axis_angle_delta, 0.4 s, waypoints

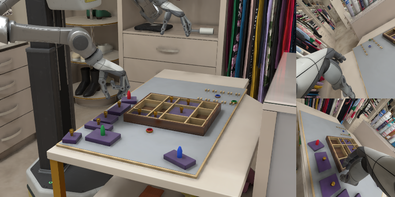R 331 -424 111, 0 0 -100, 90 44 0, 24, tips 15 30 134, 25 71 135, 6 71 135, -11 43 71. L 475 106 242, 0 0 -100, -100 0 0, 104, tips 9 10 133, 25 -112 135, 6 -113 135, -11 -113 131. Base. Camera 702 -1606 563, -19 92 -35, 98 20 0

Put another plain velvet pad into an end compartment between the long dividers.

right position: -0.3 2.1 0.6; rotation: 0.02 0.02 -1.00 5.0; gripper: 2.1; thumb: 0.0 0.3 -0.1; index: 0.1 -0.1 0.0; middle: 0.0 -0.2 -0.1; ring: 0.0 0.0 0.0
left position: 0.0 -0.1 0.0; rotation: -0.64 -0.76 -0.03 0.1
base: 0.0 0.0 0.0
